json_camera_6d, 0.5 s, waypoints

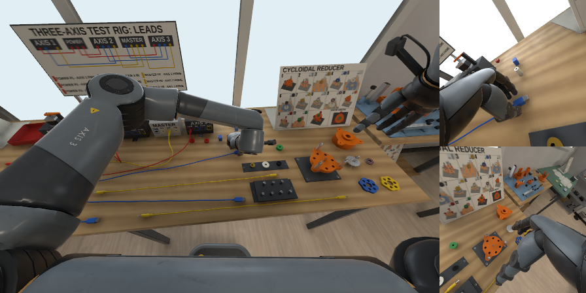R 404 -56 395, -25 61 75, 89 -17 43, 96, tips 17 -13 122, 29 106 123, 6 107 125, -18 107 121. L 80 15 666, 0 58 81, 32 77 -55, 26, tips 17 -25 124, 25 -68 125, 6 -68 124, -13 -40 67. Base. Camera 559, 0 -62 -78
{"right": {"position": [0.404, -0.056, 0.395], "rotation": [-0.391, -0.775, 0.497, 0.886, -0.171, 0.432], "gripper": 0.096, "thumb": [0.017, -0.013, 0.122], "index": [0.029, 0.106, 0.123], "middle": [0.006, 0.107, 0.125], "ring": [-0.018, 0.107, 0.121]}, "left": {"position": [0.080, 0.015, 0.666], "rotation": [0.947, -0.263, 0.182, 0.320, 0.770, -0.551], "gripper": 0.026, "thumb": [0.017, -0.025, 0.124], "index": [0.025, -0.068, 0.125], "middle": [0.006, -0.068, 0.124], "ring": [-0.013, -0.040, 0.067]}, "base": [0.000, 0.000, 0.000]}

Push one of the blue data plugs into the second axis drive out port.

{"right": {"position": [0.403, -0.056, 0.395], "rotation": [-0.393, -0.773, 0.498, 0.886, -0.173, 0.431], "gripper": 0.096, "thumb": [0.017, -0.013, 0.122], "index": [0.029, 0.106, 0.124], "middle": [0.006, 0.107, 0.125], "ring": [-0.018, 0.107, 0.121]}, "left": {"position": [0.082, 0.023, 0.677], "rotation": [0.942, -0.279, 0.185, 0.334, 0.768, -0.546], "gripper": 0.026, "thumb": [0.017, -0.027, 0.124], "index": [0.025, -0.068, 0.125], "middle": [0.006, -0.067, 0.124], "ring": [-0.013, -0.040, 0.067]}, "base": [0.000, 0.000, 0.000]}
